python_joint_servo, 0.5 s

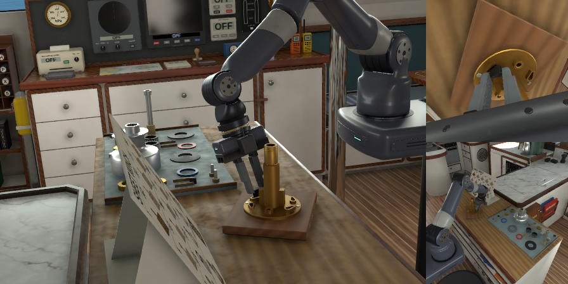R joints -26 61 62 21 65 94, 519 304 920, -24 24 -94, -95 -23 18, 19. Torso joints 581. Base. Camera 792 1355 1368, -17 -94 -30, -98 19 -6
arm.servo_j([-0.454, 1.062, 1.086, 0.362, 1.134, 1.633])
arm.gripper.move(0.019)
torso.move(0.581)
base.move(0.000, 0.000, 0.000)

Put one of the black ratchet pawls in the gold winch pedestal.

arm.servo_j([-0.452, 1.076, 1.073, 0.368, 1.125, 1.634])
arm.gripper.move(0.013)
